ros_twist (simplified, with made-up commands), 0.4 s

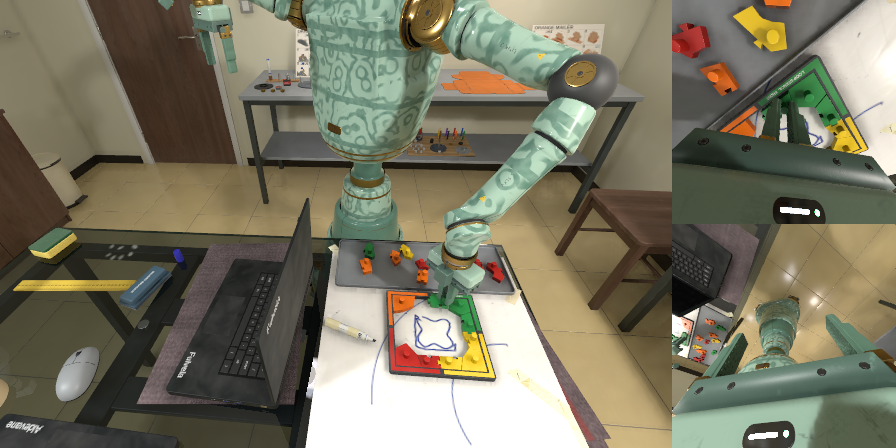R 386 -144 1207, 0 0 -100, 0 -100 0, 110. L 241 501 783, 0 0 -100, 11 99 0, 11. Base. Camera 734 708 1390, -49 -60 -63, -76 65 -3

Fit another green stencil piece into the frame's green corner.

right_twist: {linear: {x: 0.000, y: 0.000, z: 0.000}, angular: {x: 0.00, y: 0.00, z: 0.00}}
right_gripper: {position: 0.110}
left_twist: {linear: {x: -0.005, y: 0.002, z: -0.014}, angular: {x: 0.00, y: 0.00, z: 0.02}}
left_gripper: {position: 0.007}
cmd_vel: {linear: {x: 0.000, y: 0.000}, angular: {z: 0.000}}
